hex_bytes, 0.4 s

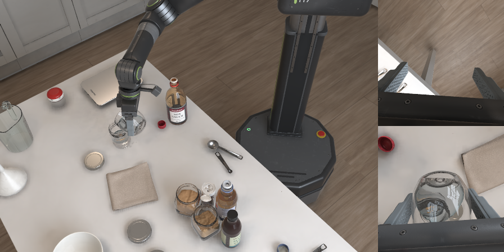R -242 1036 872, -8 98 -17, 0 -17 -99, 87. L 564 972 568, 0 100 0, 99 0 -13, 110. Camera 1168, -4 77 63, 100 5 0

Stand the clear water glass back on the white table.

99F8EF7C28155BD5FA4D7800800800800800800000
